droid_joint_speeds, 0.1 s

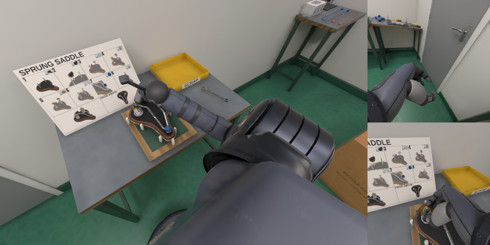R joints 10 31 -9 119 10 -78 81, 560 -285 926, 43 37 -82, 66 -75 1, 12, tips 15 28 124, 15 65 126, 6 44 74, -10 40 66, -21 39 60. L joints 8 50 -27 125 -3 -75 128, 535 303 931, 68 -31 -67, -41 -91 0, 19, tips 15 -23 125, 15 -70 125, 7 -44 74, -10 -41 66, -21 -39 60. Torso joints 715. Base. Head -50 53. Camera 97 -56 1418, 38 -46 -80, -77 -64 0

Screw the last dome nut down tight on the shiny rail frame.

[-0.02, 0.22, 0.07, -0.11, 0.55, 0.32, -0.40, 0.87, 0.000, 0.000, 0.000, 0.000, 0.000, 0.000, 0.000, 0.000, 0.000, 0.000, 0.000, 0.000, 0.000, 0.000, 0.000, 0.00, 0.00, 0.00, 0.00, 0.00, 0.00, 0.00, 0.80, 0.000, 0.000, 0.000, 0.000, 0.000, 0.000, 0.000, 0.000, 0.000, 0.000, 0.000, 0.000, 0.000, 0.000, 0.000, 0.000, 0.000, 0.000, 0.00, 0.00, 0.00]
